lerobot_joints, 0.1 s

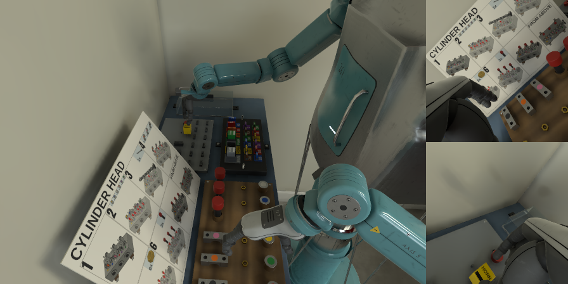R joints 34 21 -35 80 3 -88 98, 541 -267 72, 13 20 -97, 40 -91 -14, 23, tips 15 20 124, 15 73 125, 6 44 74. L joints -20 28 1 144 15 -83 22, 305 274 148, -3 0 -100, -100 0 3, 96, tips 15 12 123, 21 -106 124, 4 -106 125. Torso joints 416. Base. Camera 374 547 647, 6 -76 -64, -100 -8 0
{"right_j1.pos": 33.6, "right_j2.pos": 21.1, "right_j3.pos": -34.9, "right_j4.pos": 80.4, "right_j5.pos": 3.1, "right_j6.pos": -87.7, "right_j7.pos": 97.6, "right_grip.pos": 24, "right_thumb_x.pos": 14.9, "right_thumb_y.pos": 20.5, "right_thumb_z.pos": 124.2, "right_index_x.pos": 15.0, "right_index_y.pos": 73.0, "right_index_z.pos": 125.1, "right_middle_x.pos": 6.4, "right_middle_y.pos": 43.6, "right_middle_z.pos": 74.2, "left_j1.pos": -20.0, "left_j2.pos": 28.3, "left_j3.pos": 1.3, "left_j4.pos": 144.0, "left_j5.pos": 15.5, "left_j6.pos": -82.7, "left_j7.pos": 21.9, "left_grip.pos": 100, "left_thumb_x.pos": 15.1, "left_thumb_y.pos": 12.0, "left_thumb_z.pos": 123.1, "left_index_x.pos": 21.2, "left_index_y.pos": -105.7, "left_index_z.pos": 124.2, "left_middle_x.pos": 4.1, "left_middle_y.pos": -106.2, "left_middle_z.pos": 125.3, "t1.pos": 415.8, "forward.pos": 0.0, "left.pos": 0.0, "turn_left.pos": 0.0}

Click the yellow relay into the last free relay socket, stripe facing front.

{"right_j1.pos": 41.2, "right_j2.pos": 12.1, "right_j3.pos": -36.0, "right_j4.pos": 65.4, "right_j5.pos": -3.4, "right_j6.pos": -98.6, "right_j7.pos": 105.3, "right_grip.pos": 24, "right_thumb_x.pos": 15.0, "right_thumb_y.pos": 20.3, "right_thumb_z.pos": 124.3, "right_index_x.pos": 14.9, "right_index_y.pos": 73.0, "right_index_z.pos": 125.0, "right_middle_x.pos": 6.4, "right_middle_y.pos": 43.7, "right_middle_z.pos": 74.3, "left_j1.pos": -20.1, "left_j2.pos": 28.2, "left_j3.pos": 1.3, "left_j4.pos": 144.0, "left_j5.pos": 15.5, "left_j6.pos": -82.6, "left_j7.pos": 22.0, "left_grip.pos": 100, "left_thumb_x.pos": 15.1, "left_thumb_y.pos": 12.0, "left_thumb_z.pos": 123.1, "left_index_x.pos": 21.2, "left_index_y.pos": -105.7, "left_index_z.pos": 124.2, "left_middle_x.pos": 4.1, "left_middle_y.pos": -106.2, "left_middle_z.pos": 125.3, "t1.pos": 415.9, "forward.pos": 0.0, "left.pos": 0.1, "turn_left.pos": 0.0}
